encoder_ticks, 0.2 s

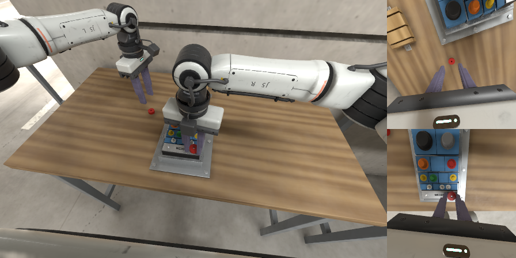R joints 87 8 -88 96 -93 92 99, 391 31 87, 0 0 -100, -20 -98 0, 26. L joints 95 26 -101 55 -81 85 -75, 608 236 91, 0 -1 -100, -97 23 0, 43. Torso joints 378. Base. Head 5 52. Camera 145 7 491, 62 6 -78, 10 -100 0
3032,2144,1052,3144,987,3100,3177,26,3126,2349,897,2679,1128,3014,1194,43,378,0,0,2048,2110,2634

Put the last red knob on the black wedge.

3028,2139,1057,3137,983,3105,3464,36,3125,2349,897,2679,1128,3014,1194,43,378,0,0,2048,2110,2634
